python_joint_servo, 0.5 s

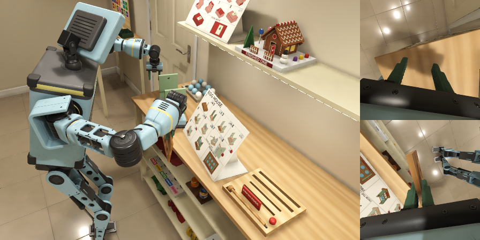R joints 112 46 -88 100 106 -95 -38, 456 -216 216, -14 11 -98, -99 -7 13, 9. L joints 121 74 -114 87 86 -84 97, 442 565 122, -4 16 -99, 99 -10 -6, 53. Torso joints 480. Base. Camera 351 -1176 999, 13 80 -58, 99 -15 1
right.servo_j([1.963, 0.801, -1.543, 1.752, 1.844, -1.654, -0.663])
right.gripper.move(0.009)
left.servo_j([2.108, 1.298, -1.998, 1.527, 1.497, -1.471, 1.689])
left.gripper.move(0.053)
torso.move(0.480)
base.move(0.000, 0.000, 0.000)

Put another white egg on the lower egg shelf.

right.servo_j([1.963, 0.801, -1.542, 1.750, 1.845, -1.655, -0.665])
right.gripper.move(0.000)
base.move(0.038, 0.076, -0.144)
